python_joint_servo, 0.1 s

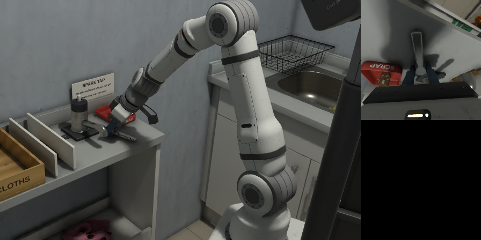R joints 20 20 118 46 19 -67, 598 -143 18, 53 5 -85, -10 100 0, 29. Torso joints 370. Camera -69 909 724, 33 -82 -47, -91 -41 7
arm.servo_j([0.352, 0.340, 2.058, 0.807, 0.326, -1.169])
arm.gripper.move(0.029)
torso.move(0.370)

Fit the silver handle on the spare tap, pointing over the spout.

arm.servo_j([0.353, 0.321, 2.050, 0.752, 0.347, -1.111])
arm.gripper.move(0.000)
